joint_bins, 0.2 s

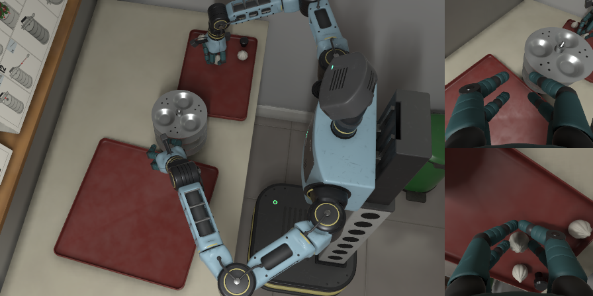R joints 82 79 -95 97 -92 73 -101, 457 -425 796, 7 4 -100, 48 -88 0, 0, tips 19 -7 130, 19 6 130, -19 22 131, -19 -22 131. L joints 83 48 -82 110 -99 47 -82, 539 33 951, 42 -61 -67, -82 -57 0, 28, tips 19 22 131, 19 -22 131, -19 -23 131, -19 23 131. Torso joints 608. Base. Camera 305 699 2390, 4 -44 -90, -99 -14 3

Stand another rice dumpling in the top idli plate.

139 117 139 139 127 149 189 0 128 128 128 128 128 128 128 128 128 128 128 128 128 128 128 128 128 128 128 64 128 128 128 128 128 128 128 128 128 128 128 128 128 128 128 128
